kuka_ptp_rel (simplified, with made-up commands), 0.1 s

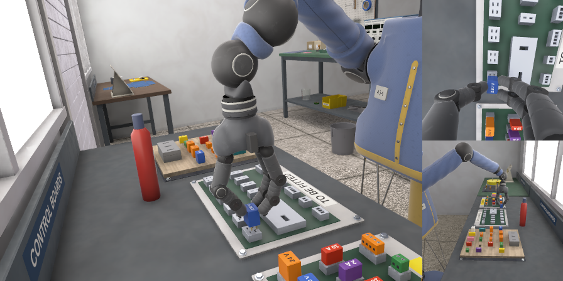R joints 128 -16 -125 74 -54 49 1, 752 310 1021, -3 -1 -100, -100 -4 3, 17, tips 0 -20 175, 15 19 177, -15 19 177. Torso joints 577. Base. Camera 932 838 1330, -21 -93 -30, -96 25 -11

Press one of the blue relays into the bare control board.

PTP_REL {A1 -0.08, A2 0.27, A3 0.29, A4 0.36, A5 0.00, A6 -0.50, A7 -0.06}
GRIP(2.1)
